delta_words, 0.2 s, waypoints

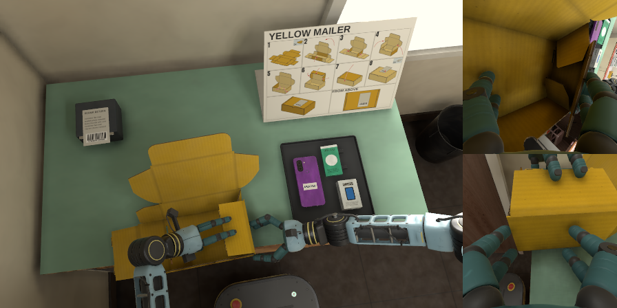R 88 1067 106, -93 37 -9, -10 -1 99, 75, tips 19 -46 131, 19 46 130, -19 41 131, -19 -42 131. L -35 1042 119, 64 72 26, 67 -69 25, 112, tips 18 66 131, 19 -68 131, -19 -66 130, -19 66 131. Base. Camera 1104, 1 95 32, 100 -1 0

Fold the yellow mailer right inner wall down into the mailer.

R right 1 away 2 tipnear 1 ccw 12 close 1t500501500i500500501m500504500r500496500 L right 6 down 11 near 2 tipnear 1 tipright 4t500497501i500501500m500500501r500500500 B500500500
